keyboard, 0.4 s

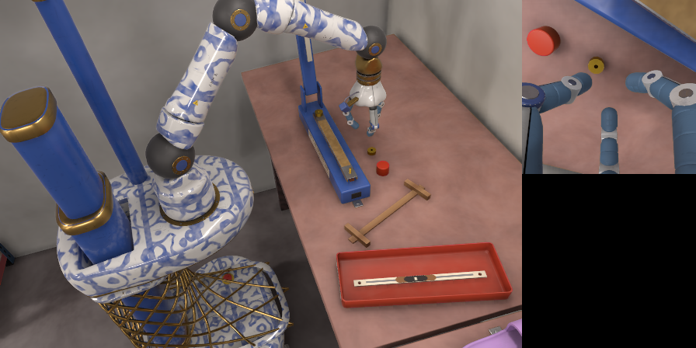R 177 784 920, -1 100 0, -19 0 98, 38, tips 0 -27 146, 23 14 146, -23 14 146. Camera 1662, -10 71 70, 99 15 0

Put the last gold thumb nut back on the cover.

> d10 f48 s9 q1
